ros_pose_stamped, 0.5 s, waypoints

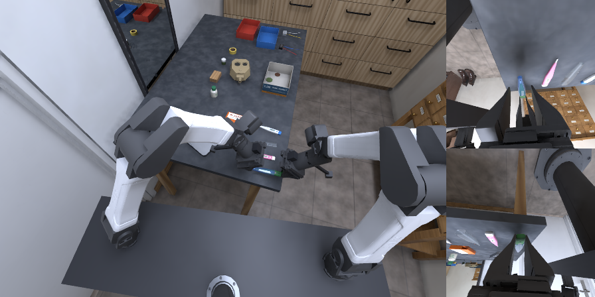R 352 -186 34, 3 59 -80, -99 11 5, 18. L 364 -48 56, -3 -59 -81, 100 -9 3, 41. Camera 21 9 731, 51 7 -86, 13 -99 0
right_pose: {position: {x: 0.3516, y: -0.1860, z: 0.0342}, orientation: {x: -0.628, y: 0.712, z: 0.225, w: 0.218}}
right_gripper: {position: 0.0182}
left_pose: {position: {x: 0.3640, y: -0.0483, z: 0.0558}, orientation: {x: 0.705, y: 0.639, z: -0.218, w: 0.217}}
left_gripper: {position: 0.0412}

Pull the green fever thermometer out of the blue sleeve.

right_pose: {position: {x: 0.3515, y: -0.1860, z: 0.0342}, orientation: {x: -0.628, y: 0.712, z: 0.225, w: 0.219}}
right_gripper: {position: 0.0169}
left_pose: {position: {x: 0.3623, y: -0.0571, z: 0.0407}, orientation: {x: 0.708, y: 0.638, z: -0.216, w: 0.214}}
